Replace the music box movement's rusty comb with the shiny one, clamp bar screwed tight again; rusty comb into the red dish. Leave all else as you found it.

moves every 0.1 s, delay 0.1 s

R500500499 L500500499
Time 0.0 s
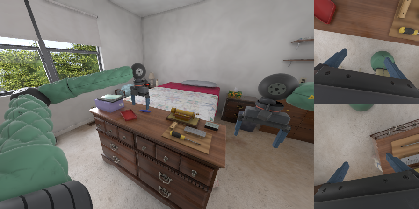C523 R599578336500600500419500558110e678543240 L473571405500600500581500442110e359543360 E536522

B500502500
B500507499
B501514499
L499500499 B501521498
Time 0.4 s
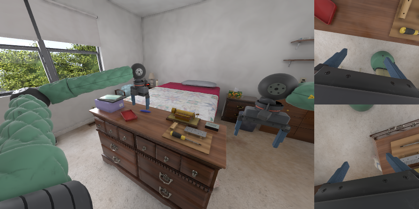C523 R599578336500600500419500558110e678543240 L473571405500600500581500442110e359543359 E536522

B501526498
B501533497
B501538497
B502544496
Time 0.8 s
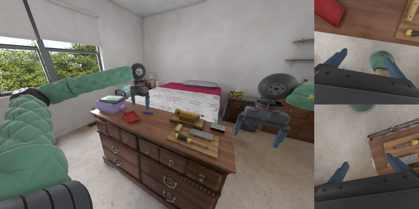C523 R599578336500600500419500558110e679543240 L473571405500600500581500442110e360544358 E536522

B502548496
B502551496
B502555496
B502557495
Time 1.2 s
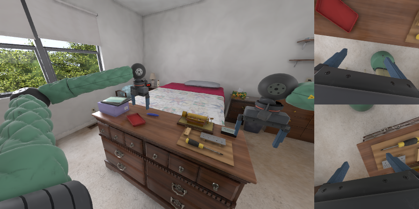C523 R599578336500600500419500558110e680543239 L473571405500600500581500442110e361544358 E536522

B503559495
B503557496
B502558496
B502556495
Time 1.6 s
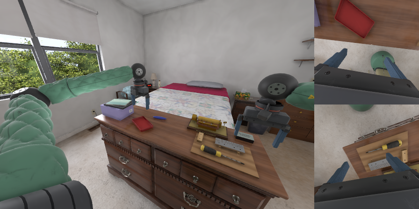C523 R599578336500600500419500558110e680543239 L473571405500600500581500442110e362543357 E536522

B502554495
B502552496
B502548497
B502544497
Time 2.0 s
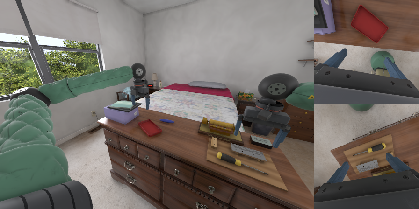C523 R599578336500600500419500558110e680543239 L473571405500600500581500442110e361543358 E536522

B502539497
B501532497
B501526498
B501519498
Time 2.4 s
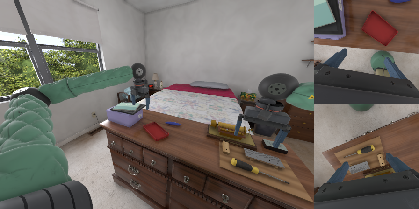C523 R599578336500600500419500558110e679543239 L473571405500600500581500442110e361543358 E536522

B501513499
hold
hold
hold
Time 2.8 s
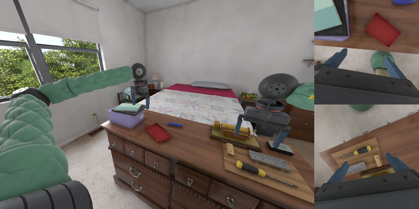C523 R599578336500600500419500558110e678543240 L473571405500600500581500442110e360543359 E536522

hold
hold
E495502
E474509
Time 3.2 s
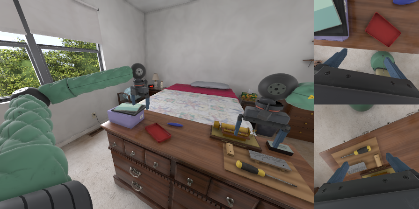C523 R599578336500600500419500558110e678543240 L473571405500600500581500442110e359543359 E536522

E442519
E409529
E387537
E381539
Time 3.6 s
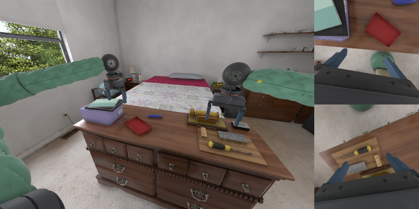C528 R568576357500600500407500536110e669541285 L429569392500600500593500464110e330542319 E521527

E394535
E423525
hold
hold
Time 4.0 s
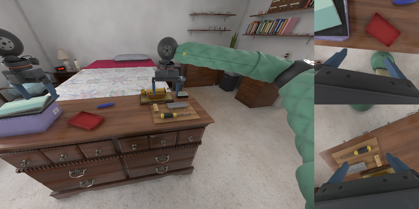C536 R508573374500600500400500494110e630538350 L367566348500600500600500506110e307538241 E497535

hold
hold
hold
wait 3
R500500498499500501500
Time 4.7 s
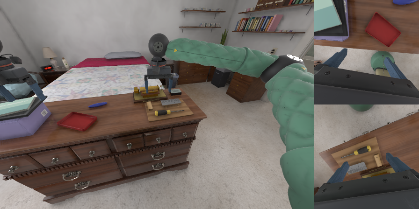C537 R502572374500600500400500490110e625537354 L362565343500600500600500510110e307538234 E494535

R498501496498501502500
R496501494497501503500e501501500
R494501492496501505500e501498499
R491501490495502507500e501500499
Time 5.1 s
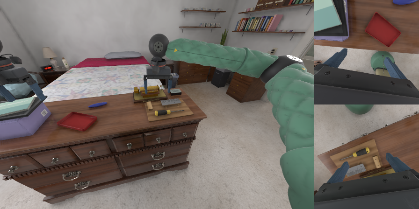C537 R501573372497600496400496491110e625538354 L362565343500600500600500510110e307538234 E494535

R489501487493503508500e501500499
R487500485491503509500e501500499
R485497484490504510500e504499498
R483496483489506512500e503501498
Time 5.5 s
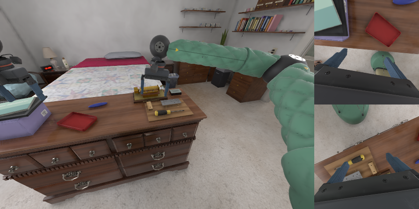C537 R495573367484598485401484497110e626537354 L362565343500600500600500510110e307538234 E494535

R481493482487507513500e503501498
R480491482486507513500e504501498
R479487482484509514500e505500497
R477483483483511515500e505501497
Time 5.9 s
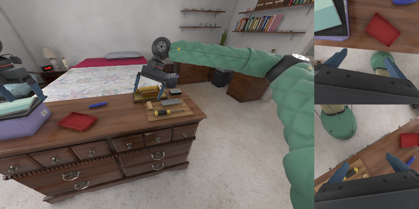C537 R486569360465589470406467512110e628536353 L362565343500600500600500510110e307538234 E494535

R476479485481512516500e505501497
R476477488480514515500e506501497
R477473492478516515500e507501496
R478469497477517515500e507501496
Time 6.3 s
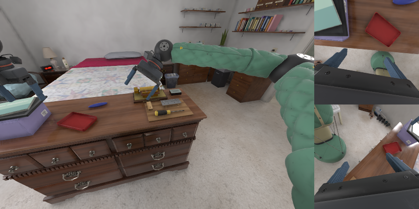C537 R475560354440567457421455541110e630536351 L362566343500600500600500510110e307538234 E494535

R479467505476519515500e507502496
R481466512475520514500e507501496
R483466519473522514500e507502496
R487467527472524513500e508502495
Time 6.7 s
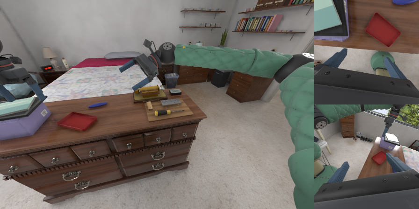C537 R466545357416536459447463576110e633535349 L362566343500600500600500510110e307538234 E494535

R491470534470525512500e508502495
R496474541469526511500e508502495
R500479547469527510500e506501496
R504485550468527508500e505502497
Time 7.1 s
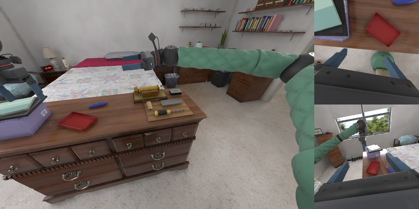C537 R462533374401507485485498599110e637534347 L362565343500600500600500510110e307538234 E494535

R508492550468526507500e505501497
R513499552466527506500
R516505550466527505500
R519511546465527504500e502500499
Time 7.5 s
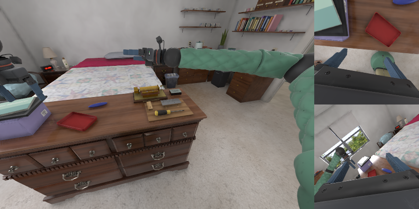C537 R466530396403500524521546586110e639533345 L362565343500600500600500510110e307538234 E494535

R521518540465526503500
R524525534465525502500e500500500
R526530528466525501500e498500501
R528535521467525500500e498499501
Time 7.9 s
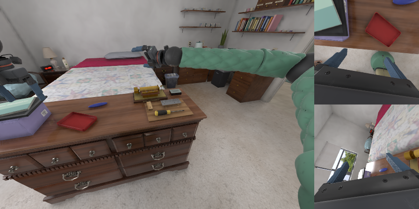C537 R475539413418517554543582539110e640533344 L362566343500600500600500510110e307538234 E494535

R528535512468524499500e498498501
R529537504468522498500e499497500
R529537497469521496500e497496501
R529535490471520495500e497496501
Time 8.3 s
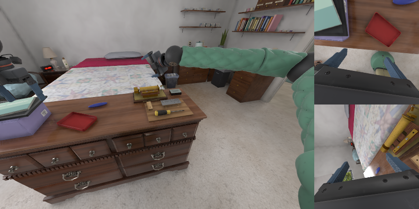C537 R487555418439548563548586482110e640532344 L362566343500600500600500510110e307538234 E494535

R528533484472519494500e497496501
R527530479473518494500e497497501
R525526476475516493500e497499502
R524522474477514492500
